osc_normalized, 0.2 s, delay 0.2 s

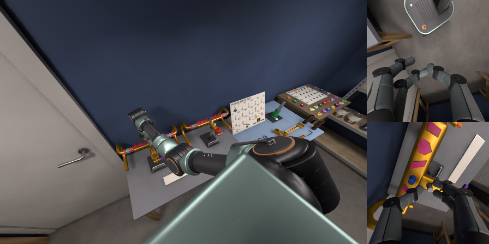R 584 -144 1027, -9 -4 -100, -95 -31 10, 18, tips 0 -17 145, 12 18 147, -12 17 146. L 193 269 943, -2 -2 -100, -81 58 0, 8, tips 0 6 144, 12 -33 146, -12 -5 145. Base. Head -38 47. Camera 116 -48 1693, 54 -42 -73, -61 -79 0

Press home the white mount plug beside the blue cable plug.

[-0.020, 0.006, 0.022, 0.074, 0.060, 0.159, 0.69, 0.000, 0.000, 0.000, 0.000, 0.000, 0.000, 0.000, 0.000, 0.000, 0.000, 0.000, 0.000, 0.000, 0.000, 0.000, 0.89, 0.000, 0.000, 0.000, 0.000, 0.000, 0.000, 0.000, 0.000, 0.000, 0.000, 0.000, 0.000, 0.000, 0.000]
